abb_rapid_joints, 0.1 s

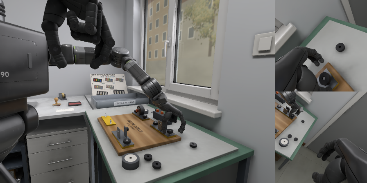R joints -23 132 43 121 112 -43 24, 417 -158 347, 0 0 -100, 82 58 0, 37, tips 15 21 124, 24 72 125, 6 73 125, -10 40 66, -22 39 59. L joints 96 39 -121 86 51 -54 91, 599 269 58, 0 0 -100, -92 -38 0, 62, tips 15 -7 124, 24 -84 125, 6 -83 125, -10 -41 60, -21 -40 55. Torso joints 275. Base. Camera 567 -385 335, -20 97 -15, 98 21 2
T_ROB_R: MoveAbsJ [-23.3,132.4,42.6,120.9,111.5,-43.1,24.3], vmax, fine, tool0;
T_ROB_R: g_MoveTo 36.8;
T_ROB_R: Set_thumb [14.8,20.9,124.4];
T_ROB_R: Set_index [23.5,72.4,125.5];
T_ROB_R: Set_middle [6.0,72.9,124.9];
T_ROB_R: Set_ring [-9.6,40.2,65.6];
T_ROB_R: Set_little [-21.6,39.3,59.0];
T_ROB_L: MoveAbsJ [95.9,39.2,-120.6,85.6,51.4,-53.9,91.4], vmax, fine, tool0;
T_ROB_L: g_MoveTo 61.6;
T_ROB_L: Set_thumb [15.0,-6.8,123.9];
T_ROB_L: Set_index [24.1,-83.7,125.2];
T_ROB_L: Set_middle [6.2,-83.1,125.2];
T_ROB_L: Set_ring [-9.7,-41.2,60.1];
T_ROB_L: Set_little [-21.5,-40.0,54.6];
Set_torso [274.8];
Set_base [0.0,0.0,0.0];

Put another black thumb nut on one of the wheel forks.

T_ROB_R: MoveAbsJ [-23.3,132.4,42.6,120.9,111.5,-43.2,24.3], vmax, fine, tool0;
T_ROB_R: g_MoveTo 36.7;
T_ROB_R: Set_thumb [14.4,20.9,124.2];
T_ROB_R: Set_index [23.7,72.0,125.7];
T_ROB_R: Set_middle [6.1,72.2,125.0];
T_ROB_R: Set_ring [-9.6,40.2,65.7];
T_ROB_R: Set_little [-21.3,39.3,58.7];
T_ROB_L: MoveAbsJ [95.6,38.8,-120.4,84.0,52.0,-53.1,90.4], vmax, fine, tool0;
T_ROB_L: g_MoveTo 81.2;
T_ROB_L: Set_thumb [15.0,1.2,123.9];
T_ROB_L: Set_index [24.1,-92.6,125.0];
T_ROB_L: Set_middle [6.2,-92.7,125.2];
T_ROB_L: Set_ring [-9.8,-40.5,65.1];
T_ROB_L: Set_little [-20.9,-39.6,58.6];
Set_base [0.1,0.1,0.0];
